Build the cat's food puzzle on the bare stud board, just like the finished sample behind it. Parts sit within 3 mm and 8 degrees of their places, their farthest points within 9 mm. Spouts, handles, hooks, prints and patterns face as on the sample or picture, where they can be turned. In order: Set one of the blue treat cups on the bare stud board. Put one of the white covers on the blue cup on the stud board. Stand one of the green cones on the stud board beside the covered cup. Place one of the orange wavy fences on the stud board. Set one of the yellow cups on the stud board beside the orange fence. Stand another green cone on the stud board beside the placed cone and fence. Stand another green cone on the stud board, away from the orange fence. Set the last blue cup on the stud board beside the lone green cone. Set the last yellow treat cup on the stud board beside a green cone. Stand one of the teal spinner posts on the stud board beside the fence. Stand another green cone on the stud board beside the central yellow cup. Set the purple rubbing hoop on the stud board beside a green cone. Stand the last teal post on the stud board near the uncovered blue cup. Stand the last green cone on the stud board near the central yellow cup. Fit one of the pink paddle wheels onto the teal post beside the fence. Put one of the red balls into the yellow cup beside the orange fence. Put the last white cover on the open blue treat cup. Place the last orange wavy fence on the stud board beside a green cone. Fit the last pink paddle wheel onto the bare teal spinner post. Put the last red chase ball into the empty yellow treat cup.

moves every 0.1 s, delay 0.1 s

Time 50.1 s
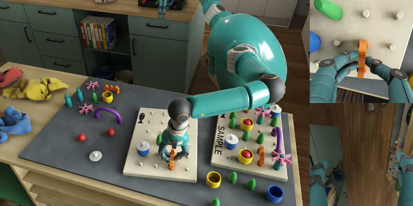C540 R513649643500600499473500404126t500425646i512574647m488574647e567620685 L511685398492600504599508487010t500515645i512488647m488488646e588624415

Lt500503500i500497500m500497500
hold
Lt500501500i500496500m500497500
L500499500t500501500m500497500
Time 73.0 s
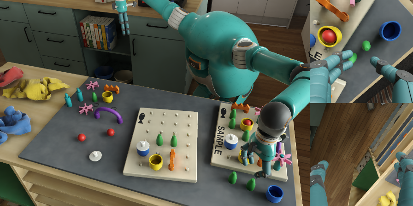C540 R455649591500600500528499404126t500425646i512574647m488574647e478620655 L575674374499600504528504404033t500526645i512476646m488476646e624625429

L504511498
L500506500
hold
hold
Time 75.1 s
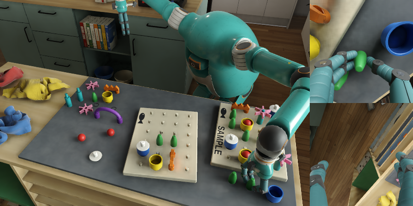C540 R454649591500600500528500404126t500425646i512574647m488574647e478620655 L576691373499600504528504404016t500516644i512484646m488483646e624628429

L500493501
L498485502
L495477507
L491472514
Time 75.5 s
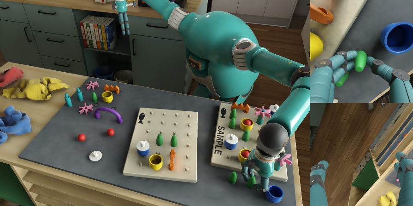C540 R455649591500600500528500404126t500425646i512574647m488574647e478620655 L575686374499600504528504404015t500516644i512484646m488483646e625627429

L484471525
L477474534
L473480540
L471487544
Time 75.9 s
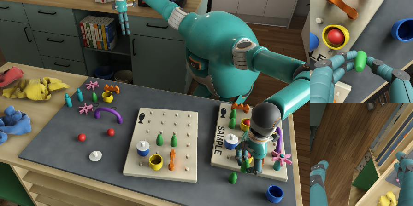C540 R455649591500600500528500404126t500425646i512574647m488574647e478620655 L569676383499600503528503404015t500516644i512484646m488483646e626625430

L469491546500500500500
L469492547
L469492547e489495498
L469492546
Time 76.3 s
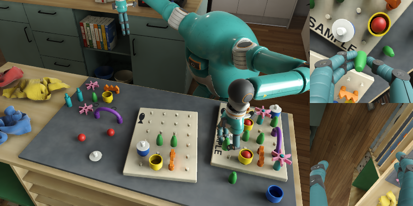C540 R454649591500600500528500404126t500425646i512574647m488574647e478620655 L555671406500600502528502404015t500516644i512484646m488483646e624623430

L469492546
L470495546
L470498546
L470503545
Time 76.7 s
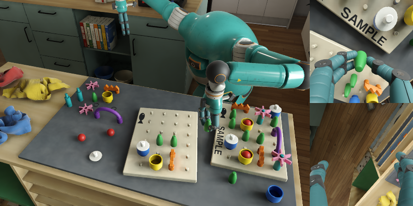C540 R455649591500600500528500404126t500425646i512574647m488574647e478620655 L542668426500600502528502404015t500516644i512484646m488483646e615622428

L474513539500500500500
L480523531e479500497
L488525520
L494522510
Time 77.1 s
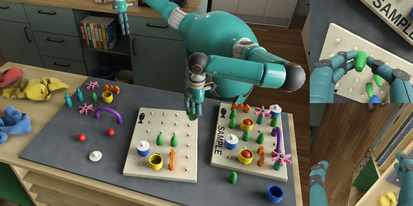C540 R454650591500600500528500404126t500425646i512574647m488574647e478621655 L532674441500600502528502404015t500516644i512484646m488483646e606622426

L498516503
L499510500
L500504500
hold
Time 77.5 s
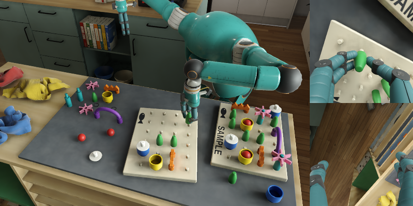C540 R455649591500600500528500404126t500425646i512574647m488574647e478620655 L531680443500600502528502404015t500516644i512484646m488483646e605623426

hold
hold
L502502499502500500500
L503504499503500500500
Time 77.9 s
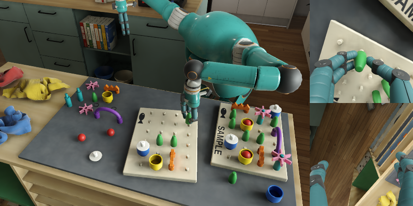C540 R454649591500600500528500404126t500425646i512574647m488574647e478620655 L532681443500600503527503404015t500516644i512484646m488483646e605623426

L502506499
L501507499
L500509500
L500510500
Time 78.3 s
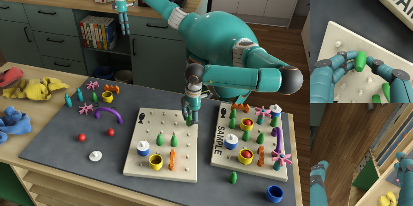C540 R454649591500600500528500404126t500425646i512574647m488574647e478620655 L532683443500600505528505404015t500516644i512484646m488483646e606624426

L501514500
L501517500
L500514499
L500512499
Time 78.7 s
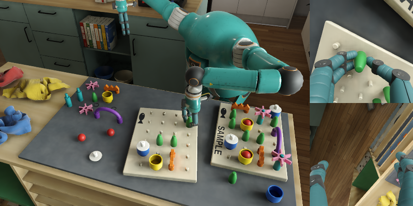C540 R455649591500600499528499404126t500425646i512574647m488574647e478620655 L532686443499600505528505404015t500516643i512485645m488484646e606625425

hold
hold
L500505500t500487495i500511497m500511497
L500499500t500500501i500501500m500501500
L500498499t500501500i500499500m500499500
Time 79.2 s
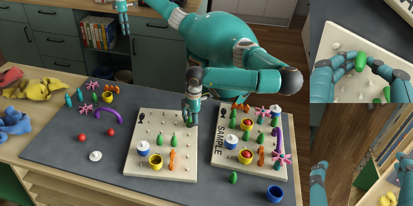C540 R454650591500600500528500404126t500425646i512574647m488574647e478621655 L532686443499600505528505404017t500517644i512484646m488483646e606625425

Lt500502500i500498500m500498500
Lt500502499i500498499m500498499
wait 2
Lt500499500
L500499500t500499500
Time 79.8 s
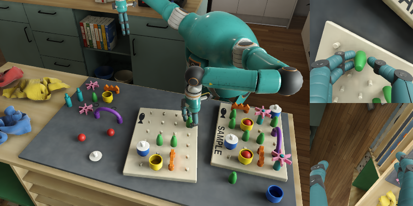C540 R454649591500600500528500404126t500425646i512574647m488574647e478620655 L532685442500600505528505404023t500520644i512481645m488480645e606625425

L500493500
L500485500t500504500i500495500m500496500
L500475500t500515501i500486501m500486501
L501468499t500516501i500485501m500486501
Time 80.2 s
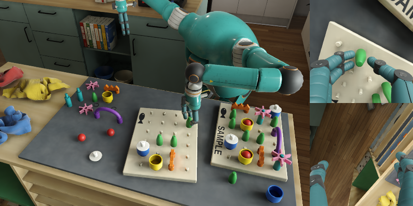C540 R454649591500600500528500404126t500425646i512574647m488574647e478620655 L532679442499600505528505404032t500524644i512476646m488475646e606624426

L506464492t500512501
L514465482
L522476471m500498500e523494505
L529489462
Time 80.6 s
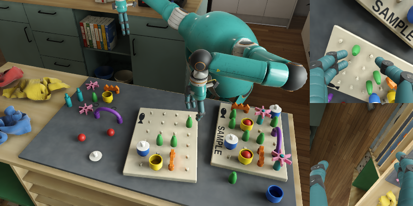C540 R454649591500600500528499404126t500425646i512574647m488574647e478620655 L538665435499600505528505404053t500536645i512465646m488466646e612621427

L532497458
L533502457
L532502458499500500500
L532502458
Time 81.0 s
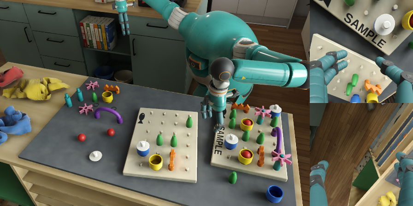C540 R454649591500600500528500404126t500425646i512574647m488574647e478620655 L551665417499600505528505404054t500536645i512465646m488465646e624622430

L532502458
L533502458
L533502458499500500500
L532502458
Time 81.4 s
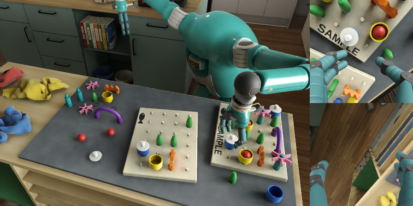C540 R454649591500600500528499404126t500425646i512574647m488574647e478620655 L565666399499600505528505404054t500536645i512465646m488465646e630623432

L532502458
L532502459
L532501459498500499500
L532502459
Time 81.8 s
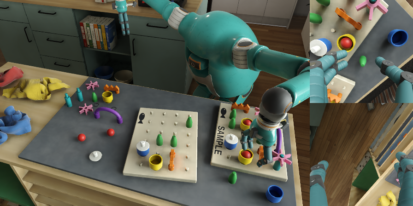C540 R454649591500600500528499404126t500425646i512574647m488574647e478620655 L577667383499600504528504404054t500536645i512465646m488465646e630623432

L530504461
L526507465
L520512473
L513516483
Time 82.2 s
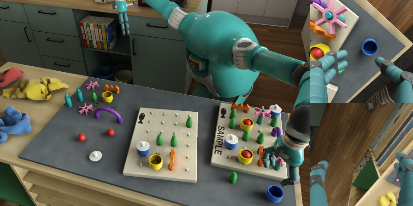C540 R454649591500600500528500404126t500425646i512574647m488574647e478620655 L590670365499600504527504404054t500536645i512465646m488465646e624625429

L507515491
L503511497499500500500
L500506499
hold
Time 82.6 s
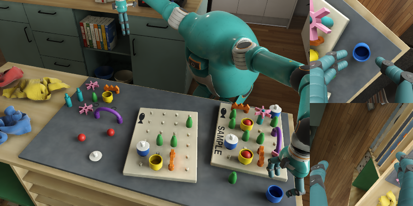C540 R455649591500600500528500404126t500425646i512574647m488574647e478620655 L592675363499600503527503404054t500536645i512465646m488465646e624626429

hold
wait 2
L499505500
L499511500
L498518500
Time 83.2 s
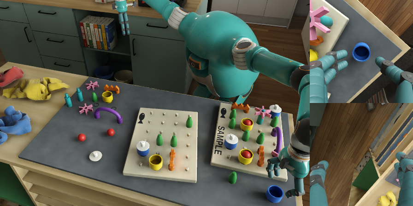C540 R454649591500600500528500404126t500425646i512574647m488574647e478620655 L592676363499600503527503404054t500536645i512465646m488465646e624626429

L498521500
L499520500
L500516499t500496500i500504500m500504500
L500511500t500489500i500512500m500512500
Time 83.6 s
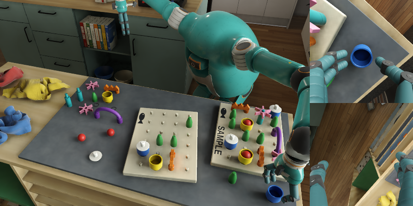C540 R454649591500600500528500404126t500425646i512574647m488574647e478620655 L591685363499600503528503404054t500536645i512465646m488465646e624628429

L500507500t500489500
L500503500499500500500t500493499i500505499m500505499
Lt500484495i500510497m500511497
Lt500473490i500519494m500520494
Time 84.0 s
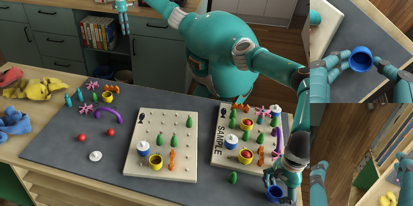C540 R454649591500600500528499404126t500425646i512574647m488574647e478620655 L591687363499600502527502404040t500529645i512472646m488472646e625628429

Lt500472488i500520493m500522493
L500501500t500471488i500523493m500524492
hold
L500500500t500472489
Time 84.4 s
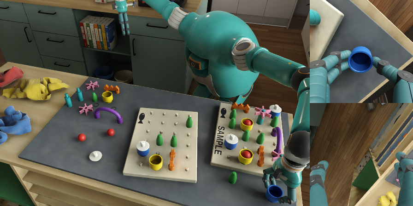C540 R454649591500600500528500404126t500425646i512574647m488574647e478620655 L591687363499600502527502404037t500527644i512473646m488472646e625628429

L500494500
L500485500
L500474500
L499467502
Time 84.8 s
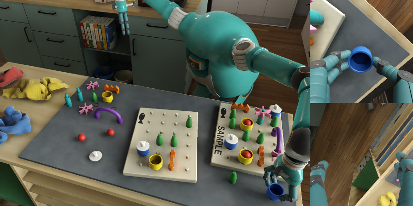C540 R454649591500600500528500404126t500425646i512574647m488574647e478620655 L591683363499600502527502404037t500527644i512473646m488472646e625627429

L492463511
L486464521501499500500
L479474533501498500500
L473485542501497500500
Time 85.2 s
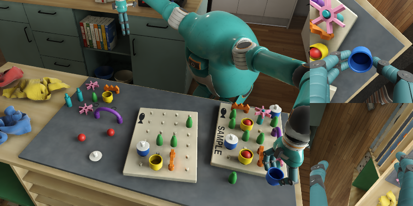C540 R454649591500600500528500404126t500425646i512574647m488574647e478620655 L587668369499600502528502404037t500527644i512473646m488472646e626625430

L471493546500497500500
L470497546500497500500
L470498547501498501500
L470499547502498501500
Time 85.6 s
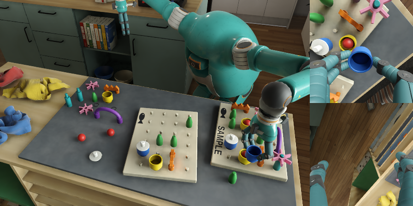C540 R454649591500600500528500404126t500425646i512574647m488574647e478620655 L573664391499600501532502405037t500527644i512473646m488472646e633622434

L470498547501497501500
L469498547501497500500
L469498547501498500500
L470498547501498500500
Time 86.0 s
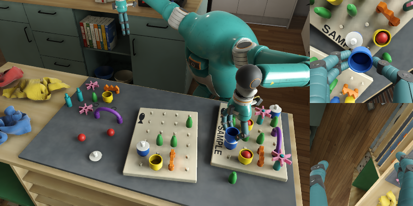C540 R454649591500600500528500404126t500425646i512574647m488574647e478620655 L561663412499600502536502407037t500527644i512473646m488472646e631622433

L470497547501497501500
L470497547501497501500e479499492
L470498547501497500500e474496492
L470499546501497500500e470496492
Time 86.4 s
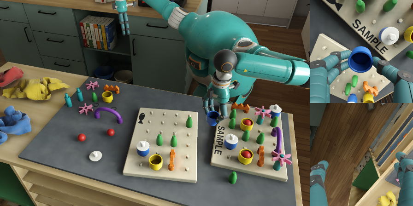C540 R455649591500600500528500404126t500425646i512574647m488574647e478620655 L548662432499600502540502408037t500527644i512473646m488472646e622621430

L471503546e467501491
L472509544501498500500e465502492
L476519538501498500500e469503494
L481525530500498501500
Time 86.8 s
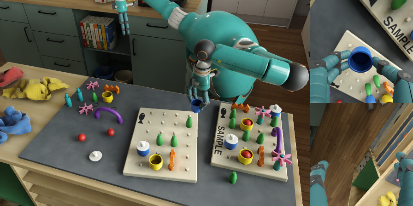C540 R454650591500600500528500404126t500425646i512574647m488574647e478620655 L536666451499600502543503410037t500527644i512473646m488472646e607622426

L488526518
L495524508
L499517503
L500509501
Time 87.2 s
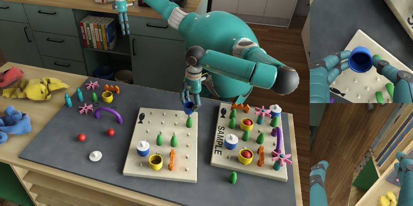C540 R455649591500600500528500404126t500425646i512574647m488574647e478620655 L533676456498600502544503410037t500527644i512473646m488472646e603625425

L499503500
L500501500
hold
hold
L501500500500500499500
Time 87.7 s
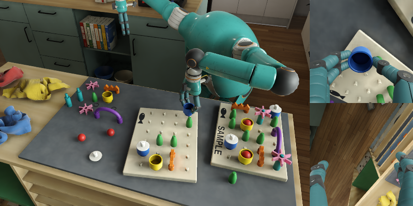C540 R454649591500600500528500404126t500425646i512574647m488574647e478620655 L533677456498600502544503410037t500527644i512473646m488472646e603625425

L502501500
L503501500500500498500
L503501500
L502503500
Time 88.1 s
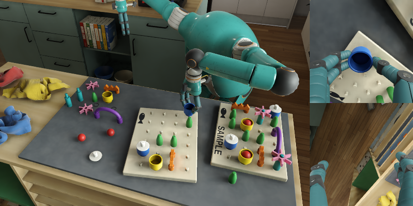C540 R454649591500600500528500404126t500425646i512574647m488574647e478620655 L534677456500600502544502410037t500527644i512473646m488472646e603625425

L501506500
L500509500
L500511500
L500514500
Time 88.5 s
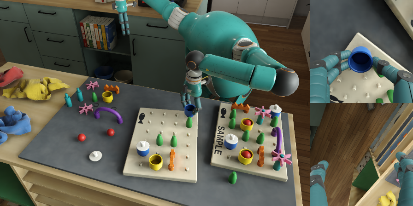C540 R455649591500600500528500404126t500425646i512574647m488574647e478620655 L534680456500600502544502410037t500527644i512473646m488472646e603626425

L501517500
L501515500
hold
hold
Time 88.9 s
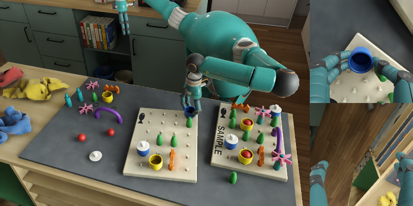C540 R455649591500600500528499404126t500425646i512574647m488574647e478620655 L534682457499600502544502410037t500527644i512474646m488473646e603627425

L500505499t500478493i500517496m500518496
L500500499t500492498i500506499m500506499
L500499499t500501500i500499500m500499500
Lt500502500i500498500m500499500
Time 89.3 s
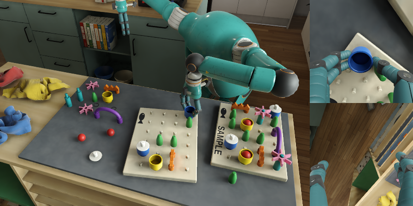C540 R454649591500600500528500404126t500425646i512574647m488574647e478620655 L534682456500600503544502410041t500529645i512472646m488471646e603627425

L500500500t500503500i500498500m500498500
Li500498500m500498500
Lt500502500
Li500498500
L500499500t500502500i500498500m500499500
L499494500m500499500
L498487501
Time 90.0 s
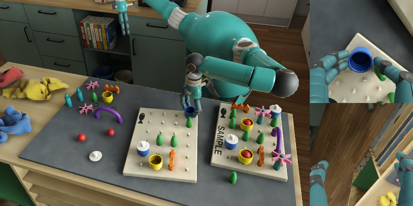C540 R454649591500600500528500404126t500425646i512574647m488574647e478620655 L534681456500600502544502410047t500532645i512469646m488468646e603626425

L496480502t500501501
L491476504t500504501i500496501m500496501e489490502
L480479509i500496500
L469486513i500497500m500497500
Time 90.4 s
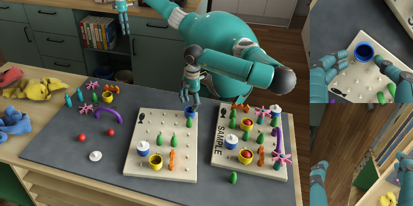C540 R455649591500600500528500404126t500425646i512574647m488574647e478620655 L530672458500600502544502410053t500536646i512466647m488465647e597623425

L463497516t500501500
L461505517
L466509516
L471508513
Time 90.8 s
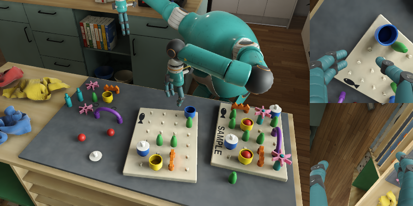C540 R454649591500600500528500404126t500425646i512574647m488574647e478620655 L514672466501600503544502410055t500537646i512465646m488464646e579624427

L479506509
L487505506
L494503503
hold
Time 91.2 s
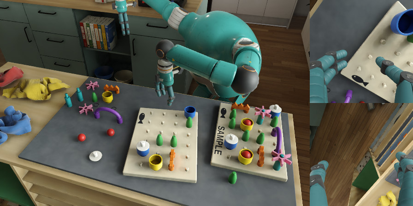C540 R454649591500600500528500404126t500425646i512574647m488574647e478620655 L508674469501600503544502410055t500537646i512464646m488464646e572626429

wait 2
B501499500
B503495500
B507490500
B511485500
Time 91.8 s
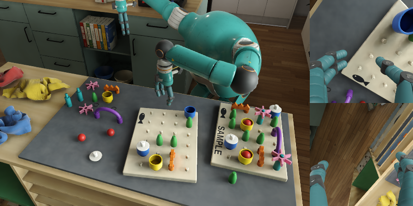C540 R454649591500600500528500404126t500425646i512574647m488574647e476620656 L507674469500600503544502410055t500537646i512464646m488464646e570626430

B515480500
B519476500
B522472500
B523469500
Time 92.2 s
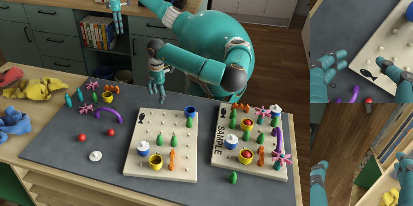C540 R444649594500600500528500404126t500425646i512574647m488574647e468620659 L498674472500600503544502410055t500537646i512464646m488464646e562626433

B525466500
B526464500
B527463500
B528463500
